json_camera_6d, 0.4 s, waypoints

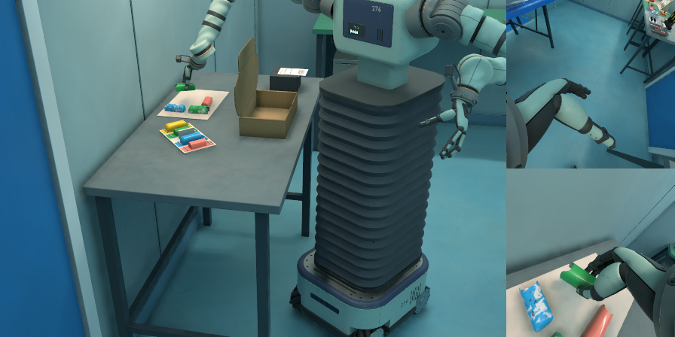R -258 -321 2275, -27 87 41, -18 -47 86, 24, tips 13 20 104, 18 57 105, 3 58 105. L 443 -73 1458, -78 57 28, -36 -76 54, 81, tips 13 10 103, 18 -89 104, 3 -89 105. Base. Camera 876, -2 -88 -47
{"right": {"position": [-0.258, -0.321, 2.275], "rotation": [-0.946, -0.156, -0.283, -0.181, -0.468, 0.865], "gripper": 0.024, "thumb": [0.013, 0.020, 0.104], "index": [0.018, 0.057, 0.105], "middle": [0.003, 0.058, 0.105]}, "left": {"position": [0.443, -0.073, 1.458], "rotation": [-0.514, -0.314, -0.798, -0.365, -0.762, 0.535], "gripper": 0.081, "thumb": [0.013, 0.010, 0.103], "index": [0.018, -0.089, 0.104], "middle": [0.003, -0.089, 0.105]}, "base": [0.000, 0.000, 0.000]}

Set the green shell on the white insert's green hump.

{"right": {"position": [-0.253, -0.249, 2.145], "rotation": [-0.899, -0.075, -0.432, -0.359, -0.438, 0.824], "gripper": 0.010, "thumb": [0.014, 0.030, 0.102], "index": [0.018, 0.049, 0.103], "middle": [0.003, 0.054, 0.104]}, "left": {"position": [0.442, -0.072, 1.457], "rotation": [-0.514, -0.313, -0.799, -0.365, -0.763, 0.534], "gripper": 0.081, "thumb": [0.013, 0.010, 0.103], "index": [0.018, -0.089, 0.104], "middle": [0.003, -0.089, 0.105]}, "base": [0.000, 0.000, 0.000]}
